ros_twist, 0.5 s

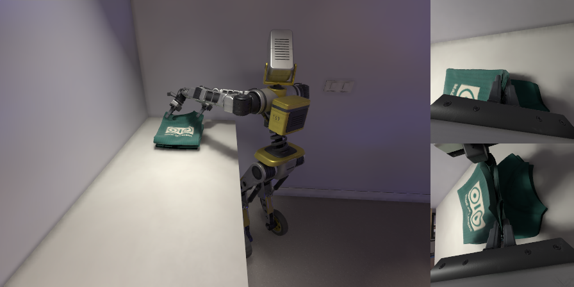R 511 234 117, -2 71 -71, 72 -48 -50, 7. L 614 427 113, -3 71 -71, 72 -48 -50, 7. Base. Camera -721 846 685, 74 -45 -50, -52 -86 2

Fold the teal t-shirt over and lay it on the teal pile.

right_twist: {linear: {x: 0.002, y: -0.002, z: -0.004}, angular: {x: 0.00, y: 0.00, z: 0.00}}
right_gripper: {position: 0.022}
left_twist: {linear: {x: 0.002, y: -0.003, z: -0.003}, angular: {x: 0.00, y: 0.00, z: 0.00}}
left_gripper: {position: 0.022}
cmd_vel: {linear: {x: 0.000, y: 0.000}, angular: {z: 0.000}}
